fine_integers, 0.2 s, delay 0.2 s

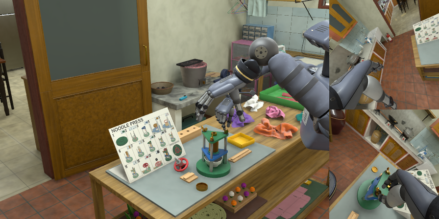R 456 -190 245, -1 -1 -100, 49 87 -1, 8, tips 15 30 124, 15 64 125, 6 43 72, -10 40 65, -21 39 58. L 414 476 579, 0 0 -100, -100 0 0, 96, tips 15 12 123, 21 -106 124, 4 -106 125, -13 -107 122, -28 -104 102. Base. Camera 317 1412 978, 25 -89 -37, -97 -26 -3
45555,-19037,24488,-7969,-30346,128,791,1491,3044,12436,1531,6397,12537,615,4272,7246,-1001,4000,6458,-2122,3860,5829,41396,47644,57857,22211,-22207,10,9600,1501,1198,12309,2111,-10567,12423,395,-10620,12530,-1256,-10691,12154,-2815,-10437,10222,0,0,0

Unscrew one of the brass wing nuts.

45560,-19169,24953,-16184,-26868,110,871,1504,2991,12395,1505,6415,12542,583,4313,7432,-1012,4002,6597,-2098,3868,5963,41447,47499,57911,22217,-22210,-6,9600,1501,1196,12309,2111,-10564,12424,395,-10617,12530,-1256,-10692,12153,-2815,-10436,10223,1,1,3
